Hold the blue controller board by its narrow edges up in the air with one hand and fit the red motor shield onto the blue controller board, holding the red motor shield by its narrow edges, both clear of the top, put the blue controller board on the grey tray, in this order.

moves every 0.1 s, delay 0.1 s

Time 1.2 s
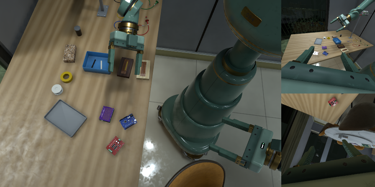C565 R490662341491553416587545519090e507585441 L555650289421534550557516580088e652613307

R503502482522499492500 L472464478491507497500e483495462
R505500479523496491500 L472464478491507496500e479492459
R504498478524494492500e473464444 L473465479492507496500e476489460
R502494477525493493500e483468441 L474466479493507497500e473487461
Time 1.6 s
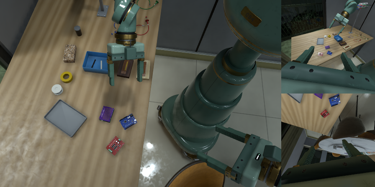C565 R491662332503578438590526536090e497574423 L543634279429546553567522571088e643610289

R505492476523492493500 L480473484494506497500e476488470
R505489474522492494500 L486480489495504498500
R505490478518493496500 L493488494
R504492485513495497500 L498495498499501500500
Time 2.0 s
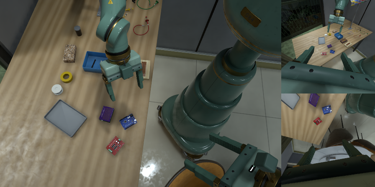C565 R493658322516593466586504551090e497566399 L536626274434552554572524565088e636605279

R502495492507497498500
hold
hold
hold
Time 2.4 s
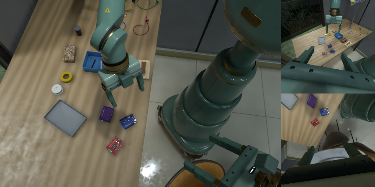C565 R494657320518594472584500554090e498566394 L536626273434552554572525565088e635605279

hold
hold
L500499500
Re499500500 L500499501e501503499
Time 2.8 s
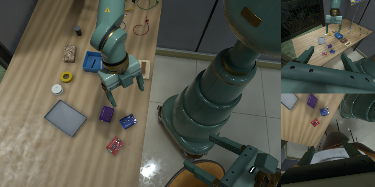C565 R494657320518594472584500554090e498566394 L536625273434552554572525565088e635605279

R500499500e497500501 Le501505498
Re496502502 Le501507496
Re496502503 L500498500e501508495
Re495503503 Le501509495
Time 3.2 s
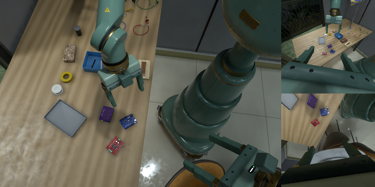C565 R494657320518594472584500554090e497566395 L536625274434552554572525565088e636608277

Re495504503 Le501510494
Re495505504 Le501512493
R500499501e494505504 Le501513492
R500498500e495505504 Le501514492
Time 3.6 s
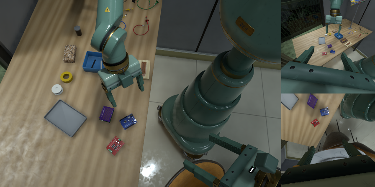C565 R494657320518594472584500554090e494568397 L536625274434552554572525565088e636613274

Re495506504 L501499500e500514491
Re495507504 Le500514491
Re496507504 Le500513491
Re496507503 Le499512491
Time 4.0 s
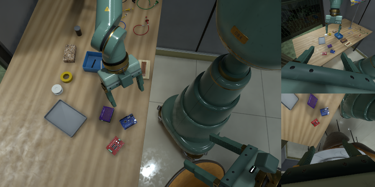C565 R494657320518594472584500554090e492571399 L536625273434552554572525565088e636619271

Re496507503 L500499501e499512491
Re497507503 Le499512491
Re497508503 Le499512491
Re497507503 Le499512491
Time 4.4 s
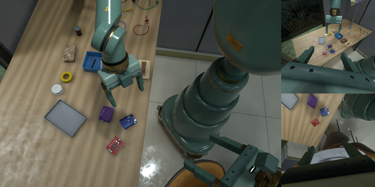C565 R494657320518594472584500554090e491574400 L536625274434552554572525565088e636624266

Re497508503 Le498512491
Re497508503 Le498512491
R500500500e498508502 L501500501e498512490
Re498509502 Le498512490
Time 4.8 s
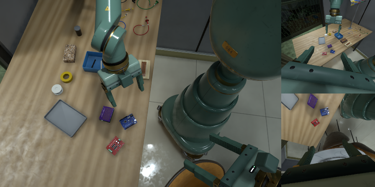C565 R494657320518594472584500554090e490577402 L536625274434552554572525565088e635629262

Re498508502 Le497510492
Re499506502 Le497508494
Re499505501 Le498506495
hold
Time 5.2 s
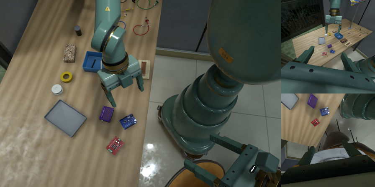C565 R494657320518594473584500554090e489580403 L536625274434552554572525565088e634633259

Re500503500 L500501500e499503498
Le500503499
R501501500
hold
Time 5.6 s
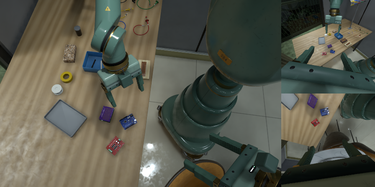C565 R494657320518594473584500554090e489581403 L536625273434552554572525565088e633634258

hold
hold
R500502500 L500501501e503498497
R500505500e499507500 L500505501e508495492
R500509501e499512501 L500509500e510495489
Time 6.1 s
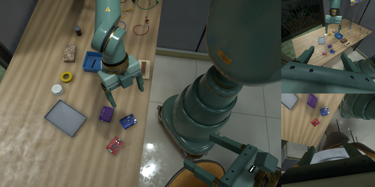C565 R494658320518594473584500554090e489582403 L536626274434552554572525565088e635632257

R500513501e498516501 L501513500e510499490
R501517500e498520501 L501516500e509503490
R501521500e498523500 L500519500e508507491
R500524500e497525500 L500523500e507510492
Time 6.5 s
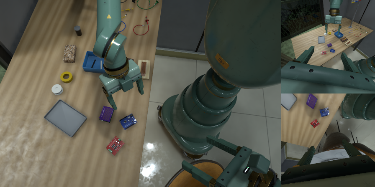C565 R494666320518595473584500554090e488590403 L536634274434552554572525565088e639634253

R500526500e497527500 L500527500e507512494
R500525501e497526500 L500526500e505513495
R500521501e497523500 L501521500e504513495
R500520500e497522500 L501519501e503513495
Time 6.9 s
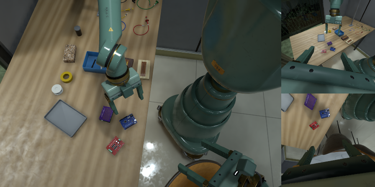C565 R494676320518594473584500554090e486601404 L536645273434552554572525565088e641639250

R500520500e497522500 L500519501501500500500e502514495
R500521500e496523500 L500521500e502515495
R500521500e496524500 L500522500e502515495
R500521500e496524500 L500522500e502516496
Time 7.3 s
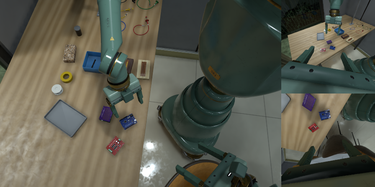C565 R494686320518594473584500554090e485611404 L536654273434552554572524565088e642645248

R501520501e496522500 L501520500e501516496
R501521501e496522500 L501521501e501515496
R500521500e496523499 L500521500e501515496
R500522500501500499500e496524499 L500521500e501515496
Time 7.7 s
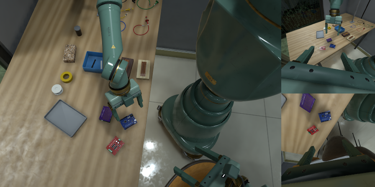C565 R494695320518594473584500554090e483621404 L536664273434552554572524565088e643652247

R500521501e495523500 L500520500e501515496
R500520501500500500500e495522501 L500520501e501515496
R500518500e495520501 L500519501e500515496
R501520500e495522500 L501520500e501515496
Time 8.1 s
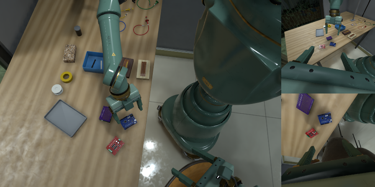C565 R494704320518595473584499554090e481631404 L536672273434552554572524565088e643659245

R501522500e495523500 L501522500e501515496
R500520500e495522500 L500520500e500514496
R500519500e495522500 L500520500e500514496
R500518500e494521500 L500518501e500513496
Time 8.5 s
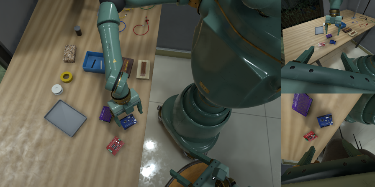C565 R494713320518595473584499554090e478640404 L536681273434552554572524565088e644665243

R500520500e494522500 L501520501e501514496
R501520500e494522500 L501519500e501514496
R501520500e494523500 L501519500e500513496
R500518500e494522500 L500519500e500512495
